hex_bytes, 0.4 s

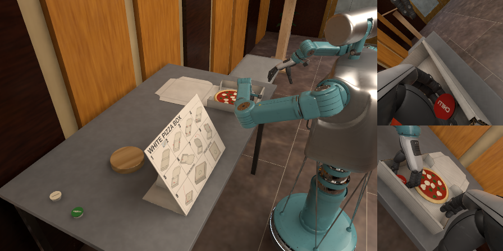R 509 753 1450, 0 100 0, -96 0 29, 96, tips 15 -12 123, 22 106 124, 4 106 126. L 324 868 1352, 0 100 0, -40 0 -91, 40, tips 15 -20 124, 21 -76 125, 4 -74 124. Base. Camera 885, -1 59 81, 100 2 0

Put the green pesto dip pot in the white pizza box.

8008008008008008000008008008008008008008008008008008008008008008007957F883D8007FD7E88007FF7B580D800800800
